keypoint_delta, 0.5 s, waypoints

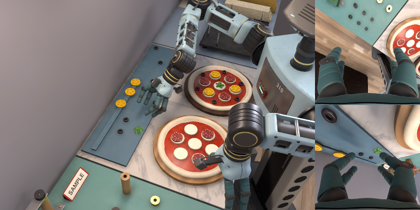R -23 886 809, -58 76 -29, 44 -1 -90, 52, tips 19 -34 131, 19 34 131, -19 34 131, -19 -34 131. L 178 697 390, 0 100 0, -22 0 98, 112, tips 19 66 131, 19 -66 131, -19 -66 131, -19 66 131. Base. Camera 964, 1 73 68, 100 -2 0

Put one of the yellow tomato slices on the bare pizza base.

R401518559489491495498492490t500500500i500500500m500500500r500500500 L500500500 B500500500
